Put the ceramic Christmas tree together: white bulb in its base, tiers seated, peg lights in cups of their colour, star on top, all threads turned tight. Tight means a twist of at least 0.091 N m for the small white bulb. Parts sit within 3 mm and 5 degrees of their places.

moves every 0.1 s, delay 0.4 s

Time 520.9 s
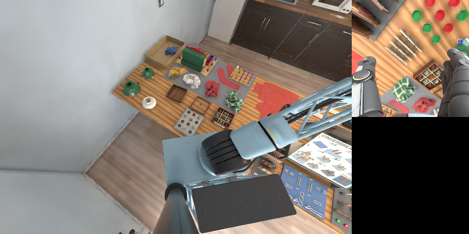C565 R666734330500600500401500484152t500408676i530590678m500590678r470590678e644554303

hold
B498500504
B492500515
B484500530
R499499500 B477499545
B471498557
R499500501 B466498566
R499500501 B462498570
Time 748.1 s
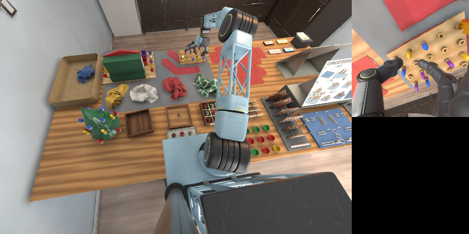C565 R551696495498599512408494539033t500471676i530624657m500527678r470625657e562579382

R500510500t500503499i500499501m500495498r500499501
R500506500t500501500i500501500m500498500r500500499
Rt500500501
Rt500504499i500499501m500495499r500499501
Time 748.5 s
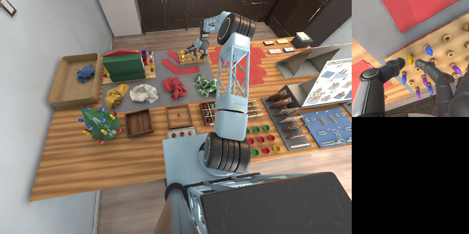C565 R552704495498599511408494539016t500479676i530624657m500519678r470625657e562584384

Rt500508498i500495505m500489496r500496504
Rt500510496i500492507m500486494r500493506
Ri500490508r500493506
R500492500t500509497i500491507m500486495r500492506
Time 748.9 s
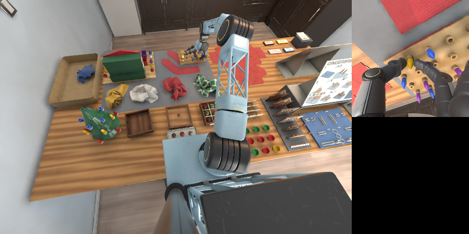C565 R552705495498599512408494539013t500481676i530624658m500517678r470624657e562585384

R499478500t500509497i500492506r500492506
R494463497500502499500i500495504r500492506
R484454492500505499500i500496503r500492505
R470453486500507500500r500492505
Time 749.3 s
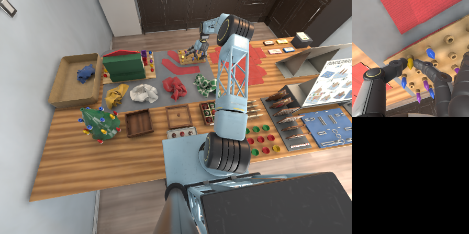C565 R552704495498599512408494539009t500483675i530613667m500515678r470616664e562584383

R457456480500508500500m500486494r500492505
R449463475499508500500r500492505
R445468473499508500500
R445472471499509500500
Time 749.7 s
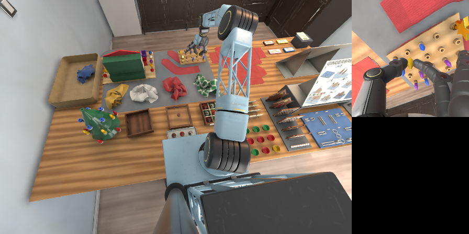C565 R544686491500599512411494545009t500483675i530609670m500515678r470606671e558571379

R443474470499509500500
R442477469499509500500
R442479469499510500500
R443481468500510500500
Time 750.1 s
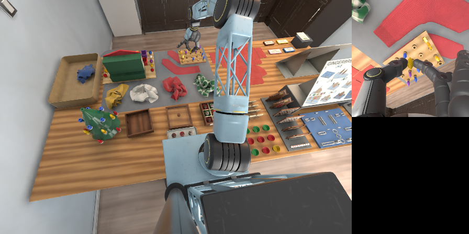C565 R522673480501599512417494556009t500483676i530608670m500515678r470599675e546555372

R443481467500510500500
R443482466499510500500
R443483466499510501500
R443484466499510501500
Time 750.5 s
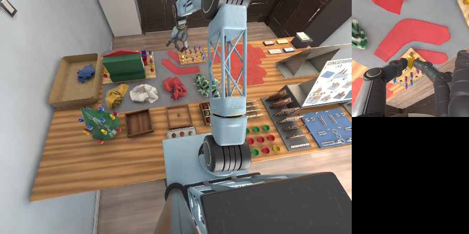C565 R501666469503599512425494565009t500483676i530608670m500515678r470599675e532544363

R443485464499510500500
R443485463499510500500
R444487462500510500500
R445486462500511500500
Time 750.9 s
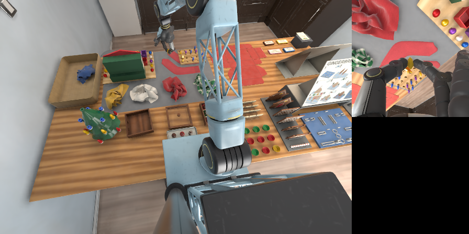C565 R479659455504599512435494576009t500483676i530608670m500515678r470599675e520537354

R445486461499511500500
R446488460499511500500
R447489460499510500500
R447489458500510500500
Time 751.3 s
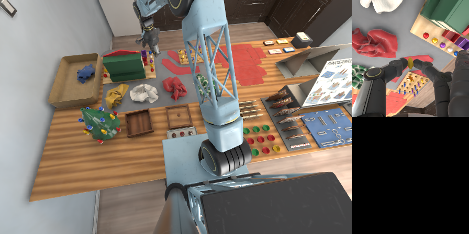C565 R456653440506599511447494584009t500483676i530608670m500515678r470599675e507532345

R447489458500511500500e476498481
R448490456500511500500
R449491456499511500500
R450493454499510500500
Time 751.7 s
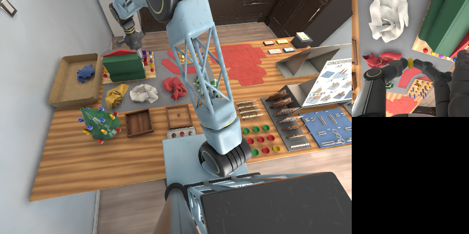C565 R432648421508599510462494592009t500483676i530608670m500515678r470599675e496530336

R450493454499510500500
R451493452500510500500
R452495451500510500500
R453496450500510501500
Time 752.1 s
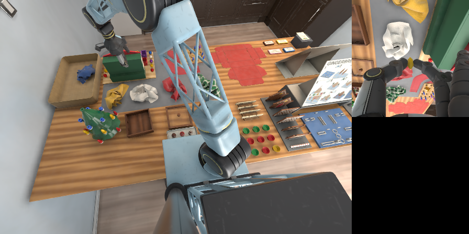C565 R414645405509599508475494597009t500483676i530608670m500515678r470599675e486530328

R455498450499510501500
R456499449499510500500
R457502447499510500500
R458505446500510500500
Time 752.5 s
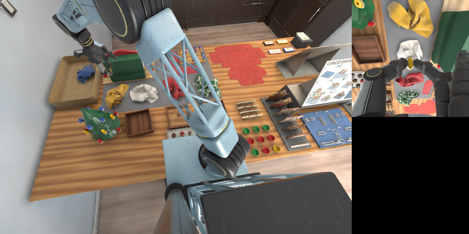C565 R392642383510599507491494599009t500483676i530608670m500515678r470599675e476532319

R460507446500510500500
R461511446500509500500
R463518445499509500500
R467526447500509501500
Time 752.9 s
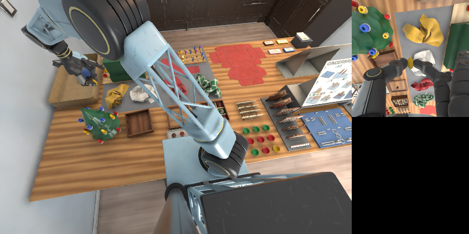C565 R377643364511599505504494600009t500483676i530608670m500515678r470599675e466535311

R473536451500508501500
R479542461500507501500
R486546473500507500500
R493542485500506500500
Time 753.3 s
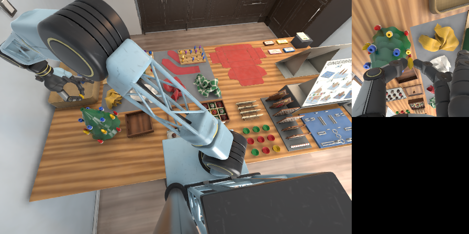C565 R361650342512599504517494598009t500483676i530608670m500515678r470599675e455542302

R498532494
R500519499
hold
hold
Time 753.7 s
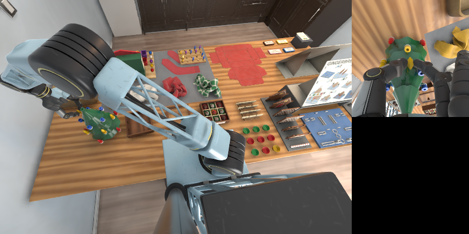C565 R355669330513599503527494596009t500483676i530608670m500515678r470599675e447550297

hold
hold
hold
hold
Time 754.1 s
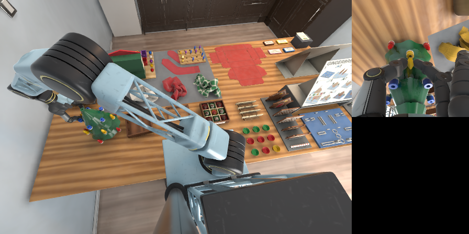C565 R355673330512599503527494596009t500483676i530608670m500515678r470599675e445552297

R501503500
R501507500
R501510501
R500509501
R501508500
R501507499
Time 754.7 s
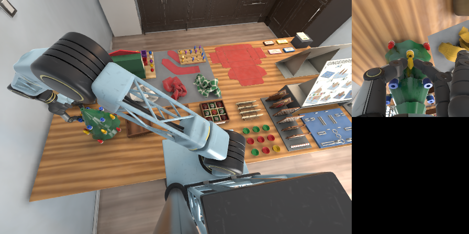C565 R355673330512599503527494596009t500483676i530608670m500515678r470599675e445553298

hold
R500501500
hold
hold
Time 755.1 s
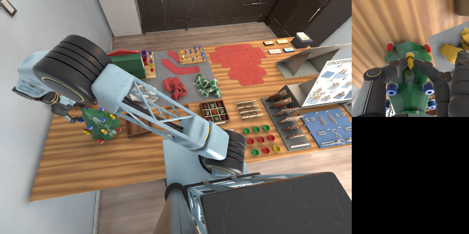C565 R355677330512599503527494596009t500483676i530608670m500515678r470599675e444554298

Rt500504498m500493497
R501500500500499500500t500499500m500499500
Rm500501500
R500500500500499500500t500499500
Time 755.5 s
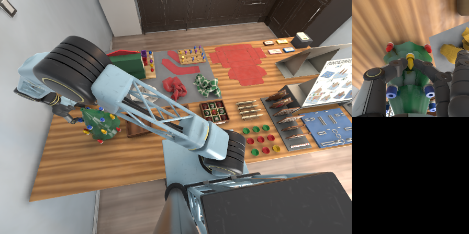C565 R355678330512599503527494596009t500483675i530608670m500515678r470599675e444554298

Rt500499500m500501500
Rt500499500
R501499500t500495500i500501499m500505500r500502499
R500496500t500491500i500508494m500510500r500513492
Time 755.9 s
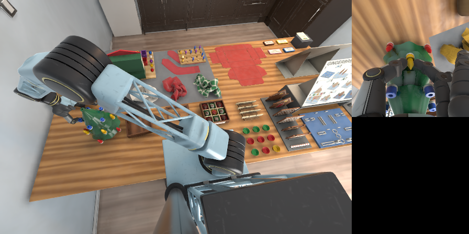C565 R355678330512599503526494596013t500481676i530608670m500517678r470599675e444554298

R499484501i500507495r500519488
R499470503i500515489m500506500r500518488
R503457514t500497500i500511491m500502500r500512491
R509452526i500509493r500508493
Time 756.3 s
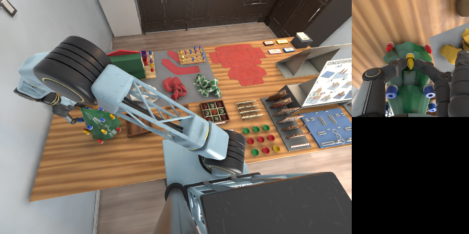C565 R355678330512599503525494597017t500479676i530608671m500519678r470600675e444554298

R518456541
R526464549i500505496r500505496
R532473554499498500500i500504496
R535479556500495499500r500505496
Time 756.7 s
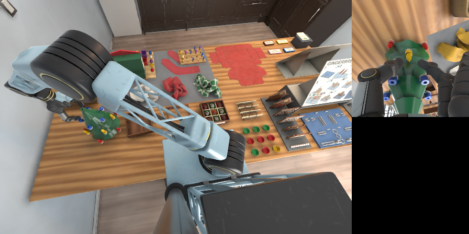C565 R355665334512599504526494596032t500472676i530618663m500527678r470619662e449548299

R537484556500493498500i500502498
R539488555500491498500i500504496
R540492554500490498500i500503497r500501499
R542494554501490498500i500504496r500502498
